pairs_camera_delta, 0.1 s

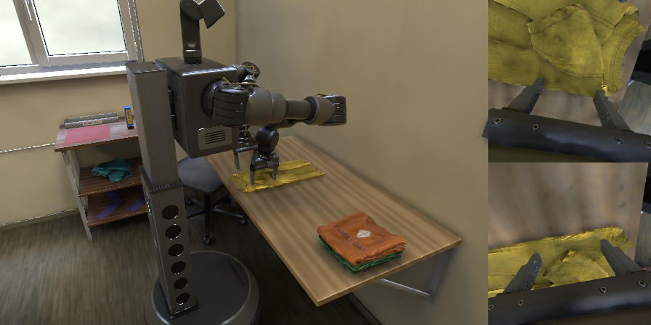R 83 73 1339, -5 82 56, -92 19 -34, 95. L 14 13 1455, 10 96 27, -92 19 -35, 81. Base. Camera 723, -1 -89 -45

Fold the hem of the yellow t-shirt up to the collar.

R: position x=+6 y=-11 z=-3 | L: position x=+7 y=-11 z=-2 | base forward=+0 left=+0 turn_left=+0.0
